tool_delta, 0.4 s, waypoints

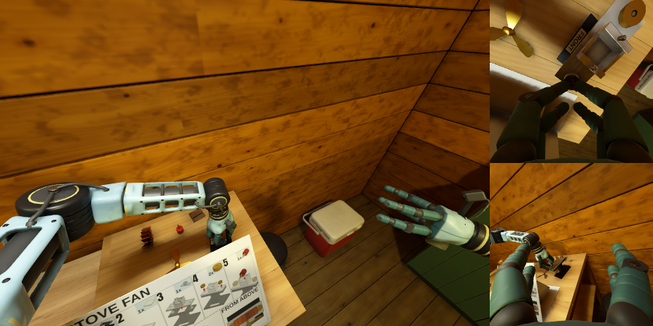R 352 344 277, -76 7 65, 62 37 69, 112, tips 19 -66 131, 19 66 131, -19 66 131, -19 -66 131. L -80 580 321, 0 100 0, 64 0 77, 5, tips 19 11 131, 19 -10 131, -19 -11 131, -19 11 131. Base. Camera 714, 0 62 78, 100 0 0

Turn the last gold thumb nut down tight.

R500501502500500500500 L512484504500499627501t500499499i500498501m500500500r500500500 B500500500
